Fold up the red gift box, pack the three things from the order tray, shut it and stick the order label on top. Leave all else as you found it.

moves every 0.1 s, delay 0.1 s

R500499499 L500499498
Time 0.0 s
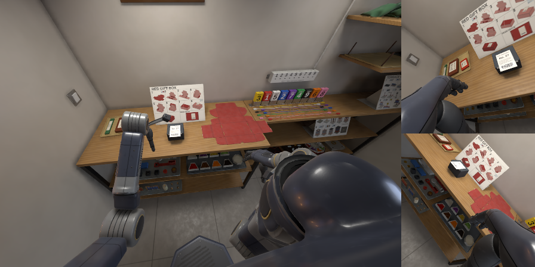C546 R558633320500600500455500589096t515488623i521606624m504606625r487607622l472604602e536634259 L439619352500600500546500411096t515512623i521394624m504394625r487393622l472396602e444613265 E472546

B501498499
B503492496
R500500499 B506483491
B508475487
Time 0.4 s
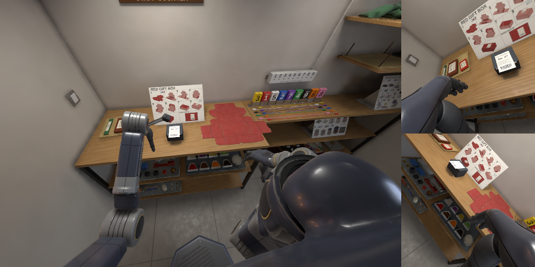C546 R558632321500600500455500589096t515488623i521606624m504606625r487607622l472604602e537634260 L439619353500600500546500411096t515512623i521394624m504394625r487393622l472396602e445613266 E472546

B511467483
B513460479
B515454475
B517449473
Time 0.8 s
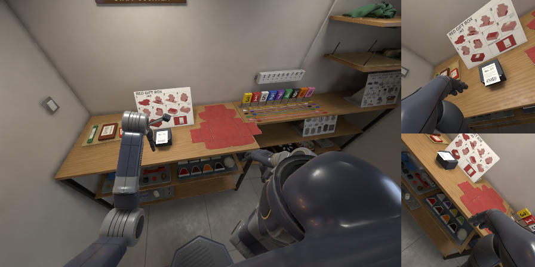C546 R558633320500600500454500589096t515488623i521606624m504606625r487607622l472604602e536634259 L439619353500600500546500411096t515512623i521394624m504394625r487393622l472396602e444613265 E472546

B518444471
B519440469
B520438467
B520437467
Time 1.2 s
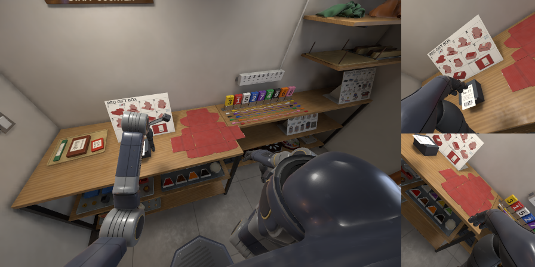C546 R558633320500600500455500589096t515488623i521606624m504606625r487607622l472604602e536634259 L439619352500600500546500411096t515512623i521394624m504394625r487393622l472396602e444613265 E472546

B520437467
B520437467
L499499498 B519440468
B518443470
